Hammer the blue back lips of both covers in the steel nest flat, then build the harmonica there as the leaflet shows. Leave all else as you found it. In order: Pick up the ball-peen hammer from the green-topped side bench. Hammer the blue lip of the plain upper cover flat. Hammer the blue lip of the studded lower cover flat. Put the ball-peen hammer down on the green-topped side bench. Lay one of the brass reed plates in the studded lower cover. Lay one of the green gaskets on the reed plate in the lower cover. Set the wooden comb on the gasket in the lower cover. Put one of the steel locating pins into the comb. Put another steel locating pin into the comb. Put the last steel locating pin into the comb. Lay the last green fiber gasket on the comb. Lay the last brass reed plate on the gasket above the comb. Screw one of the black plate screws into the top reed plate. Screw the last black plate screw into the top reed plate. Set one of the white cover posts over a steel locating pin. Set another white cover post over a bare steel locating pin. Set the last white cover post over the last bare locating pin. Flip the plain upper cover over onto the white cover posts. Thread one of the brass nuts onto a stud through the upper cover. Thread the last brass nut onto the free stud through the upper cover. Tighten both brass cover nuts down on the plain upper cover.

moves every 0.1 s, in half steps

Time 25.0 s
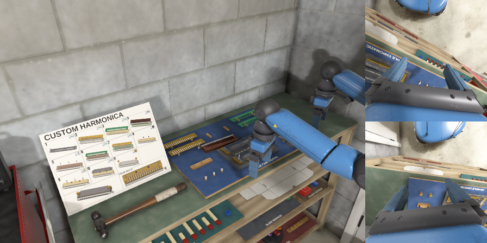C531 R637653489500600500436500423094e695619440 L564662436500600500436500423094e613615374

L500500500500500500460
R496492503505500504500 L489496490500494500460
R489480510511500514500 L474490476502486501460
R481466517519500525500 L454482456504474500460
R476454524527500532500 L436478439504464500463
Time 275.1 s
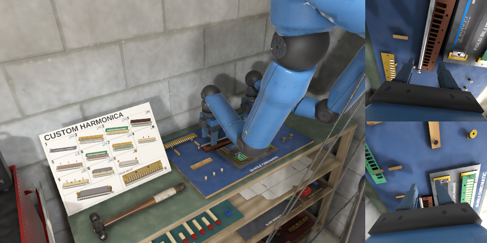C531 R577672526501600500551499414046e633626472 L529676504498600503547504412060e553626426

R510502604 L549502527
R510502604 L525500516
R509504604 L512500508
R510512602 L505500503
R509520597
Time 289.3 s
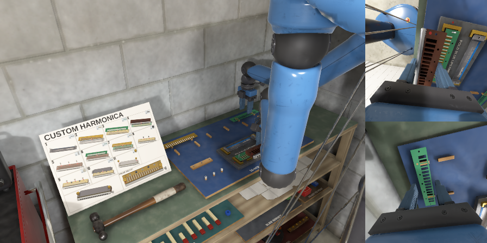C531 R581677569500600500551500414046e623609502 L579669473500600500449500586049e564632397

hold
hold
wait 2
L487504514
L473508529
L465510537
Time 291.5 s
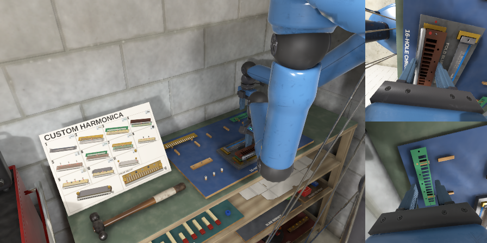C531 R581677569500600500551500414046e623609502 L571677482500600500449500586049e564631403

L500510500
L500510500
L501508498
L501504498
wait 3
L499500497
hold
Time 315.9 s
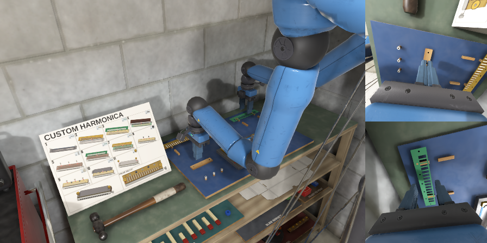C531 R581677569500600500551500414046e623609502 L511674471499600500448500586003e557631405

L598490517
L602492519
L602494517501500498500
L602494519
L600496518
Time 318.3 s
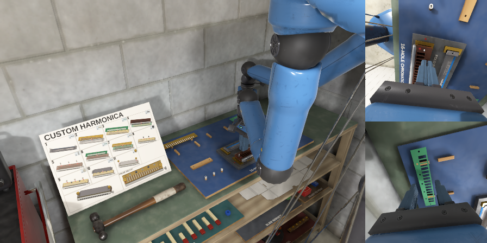C531 R581677569500600500551500414046e623609502 L560673480500600500448500586003e563632402

L500506500
L500504500
L500504500
L500506500
L500506500
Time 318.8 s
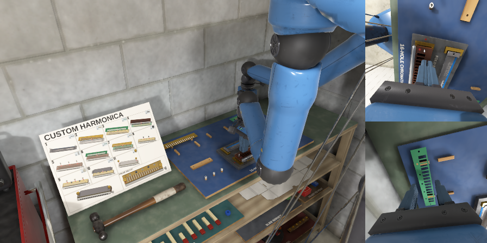C531 R581677569500600500551500414046e623609502 L560675480500600500448500586003e563632401

L500506500
L501506498
L501506498
hold
hold
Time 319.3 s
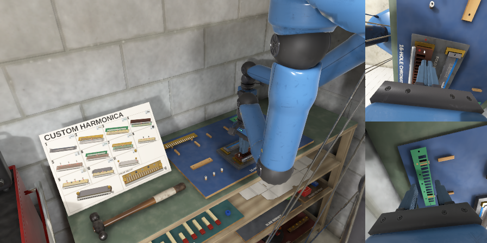C531 R581677569500600500551500414046e623609502 L560677480500600500448500586003e563632401

R498508499
R496518500
R496522500
R496520500500498500500
R498520499
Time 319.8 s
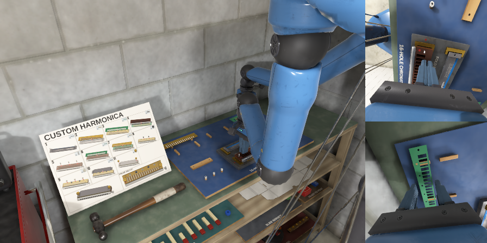C531 R580681569500600500551500414046e622607503 L560677480500600500448500586003e563632401

R500518500
R500512500
hold
hold
R501498498500500500496 L500500500500500500509
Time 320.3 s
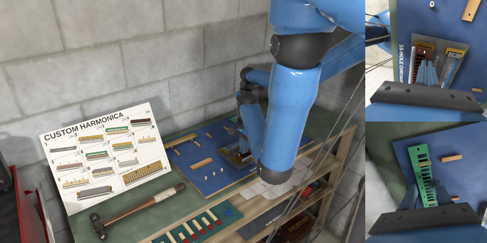C531 R580684569500600500552500414046e622607504 L560677480500600500448500586003e563632401

hold
R500500500
hold
R500500500500500500496
hold
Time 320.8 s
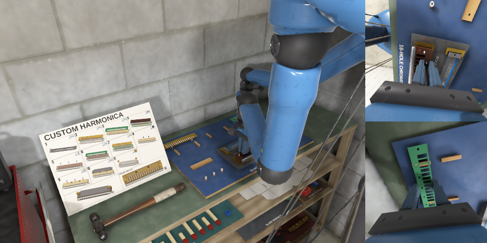C531 R580684569500600500552500414038e622607504 L560677480500600500448500586012e563632401

R500498500500500500496
hold
hold
hold
R500488500 L497480501500500500535
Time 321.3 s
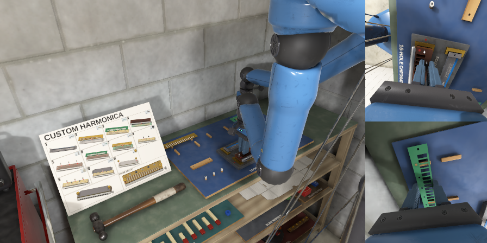C531 R580684569500600500552500414037e622607504 L560676480500600500448500586012e563632401

R501472498 L490464506
R501452489 L460474523
R499440475 L428492539
R496456443 L411500549
R496478410 L405502550
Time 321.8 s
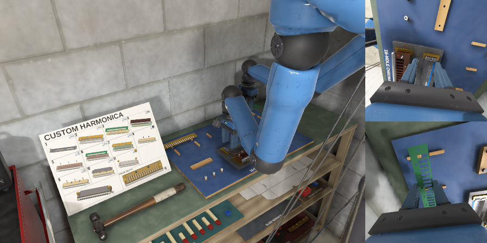C531 R580672563499600500552500414037e625613496 L546672488500600500448500586043e560630411

R496490392 L405500550
R497492390 L408500550
R497492390 L408500550
R497492390 L408500550
R497492390 L407500551
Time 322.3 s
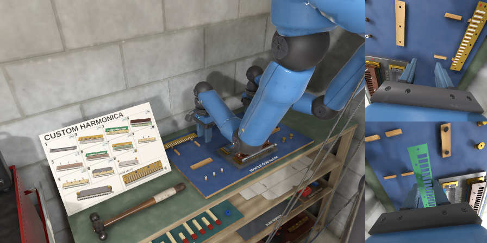C531 R579670533500600500552501414037e633625475 L520672501501600500448500586047e550624428

R496492392 L407504551
R494494391 L410512550
R495492389 L413518548
R497492390 L428518541
R497494390500502500500 L448514531
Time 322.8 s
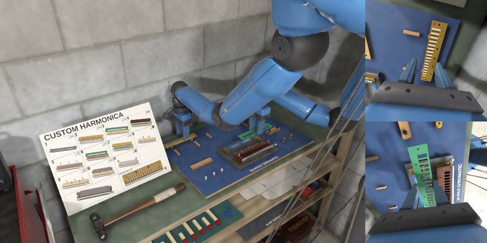C531 R578667503500600500552500414037e642630460 L496676514501600500448501586047e535611445

R495496389499502502500 L473508516
R497500395
R498502415
R498504439
R499504464
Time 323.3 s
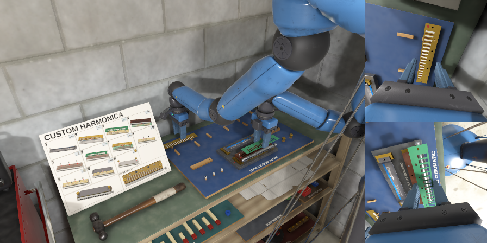C531 R577667479499600501551501414037e649632453 L493677516500600500448500586047e533608448

R500502482
R499502493
L500500500
hold
R500498500
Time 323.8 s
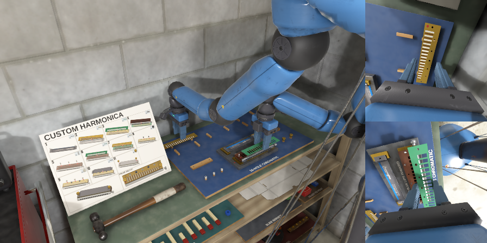C531 R577667476499600500551500414037e650632452 L493677516500600500448500586047e533608448

hold
hold
R500500500
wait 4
R501500498
hold
hold
hold
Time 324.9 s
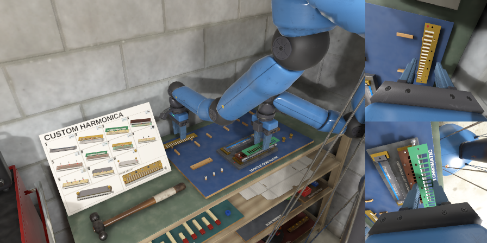C531 R577667476499600500551500414037e650632452 L493677516500600500448500586047e533608448

R491508515
R483518532
R481522535501500498500
R483520532
R489518519
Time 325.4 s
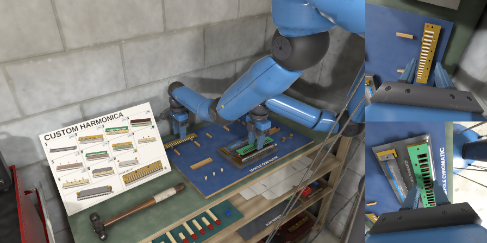C531 R573672483500600500551500414037e645631455 L493677516500600500448500586047e533608448

R495514506
R500512500
R503510499
R501510498
R500510500
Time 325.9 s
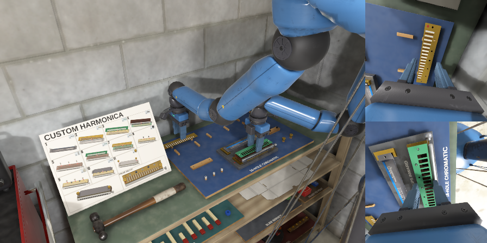C531 R572676484500600500551500414037e645631455 L493677516500600500448500586047e533608448

R500506500
hold
hold
hold
L498516499
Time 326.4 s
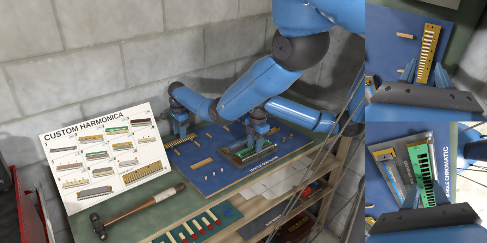C531 R572676484500600500551500414037e646631455 L493677517500600500448500586047e533608448

L499532497
L499534497
L500526500
L500512500
L500502500
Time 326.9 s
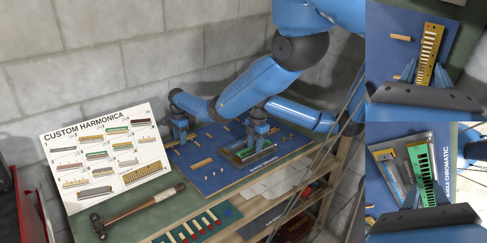C531 R572676484500600500551500414037e646631455 L493684516500600500448500586047e532607449

hold
R500500500500500500510 L500498500500500500496
R500500500500500500509
L500500500
hold
L500500500500500500496
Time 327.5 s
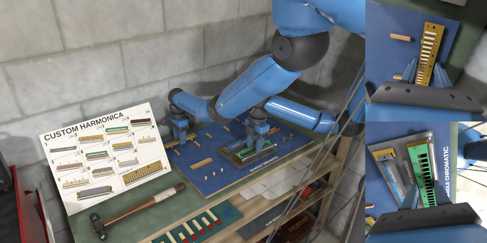C531 R572676484500600500551500414046e646631455 L493684516500600500448500586043e532607449

hold
L500498500500500500496
hold
L500498500500500500496
hold
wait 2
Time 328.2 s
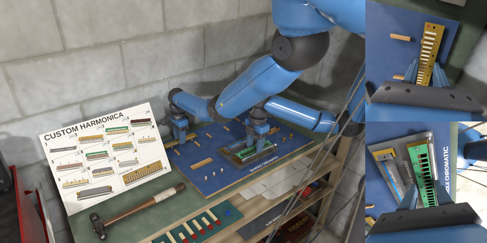C531 R572676484500600500551500414046e646631455 L493684516500600500448500586037e532607449

R502480501500500500496 L500486500
R505464504500496500500 L503472499
R518474524500478500500 L510452494
R532492544500460500500 L523440489
R547500564500446500496 L554456475
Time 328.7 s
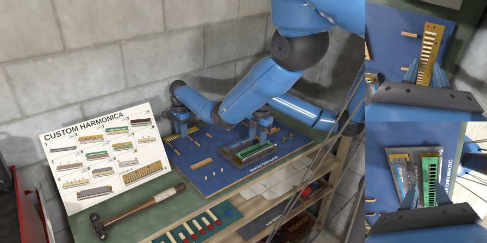C531 R577671491500600500568500427038e646631455 L496673515500600501448499586037e534611446

R556502577501434498500 L585478460
R561502582501426498496 L599490454
R562502584502424501500 L600492452
R562504584502424501496 L600492452
R559508581503424499500 L600494452500502500500
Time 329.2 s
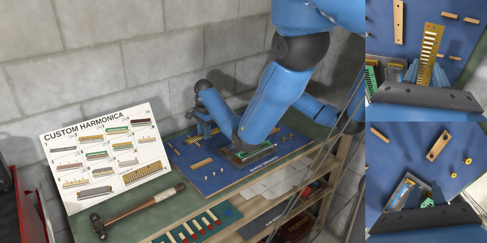C531 R594672514499600500599501489030e648631458 L523670502499600501449499586037e549624430

R549512570501432498496 L600494452
R538516555501442498500 L600494452
R526516539503456499496 L597492453
R518512524502470501500 L597492453
R508504511500486500496 L600494452
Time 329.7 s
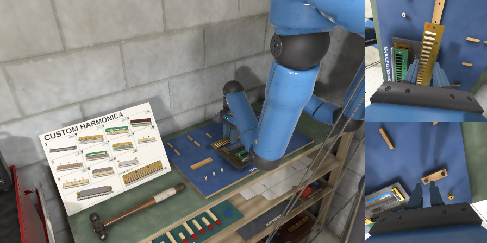C531 R602676526499600500595501531018e648631461 L550668489499600501449499586037e560630414

L600494452501500498500
L599496454
R500500500 L595500454
L577504463
L554506475
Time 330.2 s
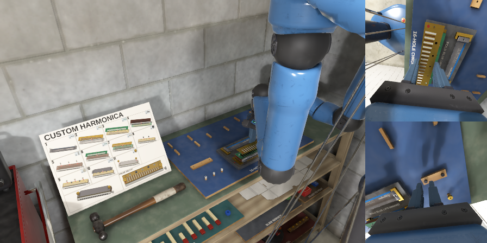C531 R602676526500600500595500531018e648631462 L574667478499600502449498586037e564632401

L531504486
L516502494
L508500497
hold
hold
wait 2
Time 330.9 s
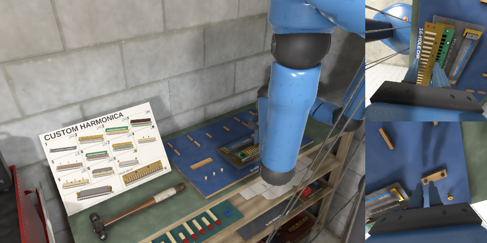C531 R602676526500600500595500531018e648631462 L577668476500600501449499586037e564632400

hold
hold
L491508515
L481516531
L478520536498500499500
L481520531
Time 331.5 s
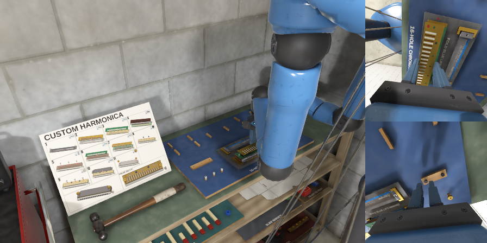C531 R602676526500600500595500531018e648631462 L574671481500600500449500586037e564631404

L487516518
L495514506
L500512500
L501508498
L500508500
